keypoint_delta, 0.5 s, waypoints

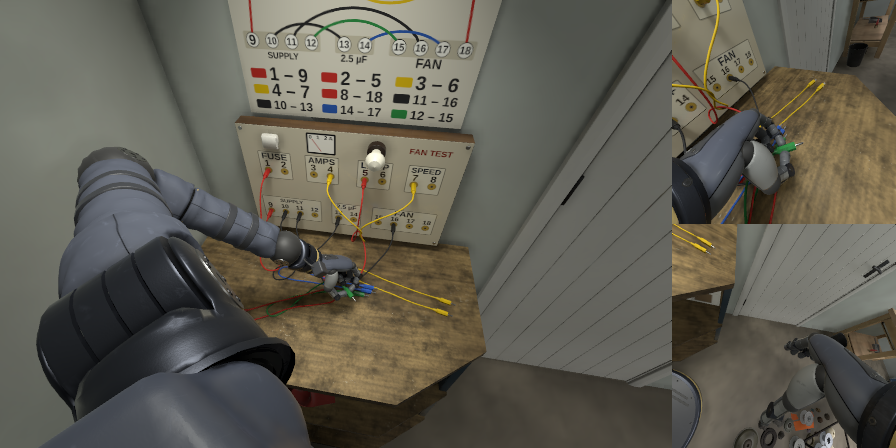R 361 568 -24, -7 99 -13, 68 14 72, 96, tips 15 -12 123, 21 106 124, 4 106 125, -13 107 122, -28 104 102. L 31 664 400, 26 91 -33, -79 0 -62, 1, tips 18 -34 106, 19 -57 107, 6 -44 66, -10 -40 59, -21 -39 54. Base. Head 49 46. Camera 728, 0 72 70, 100 0 0

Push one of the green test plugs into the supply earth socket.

R500500501t500500500r500500500 L487465503521500515511500513t501493497i501508496m500499498r499498498l500499498 B500500500 E499500
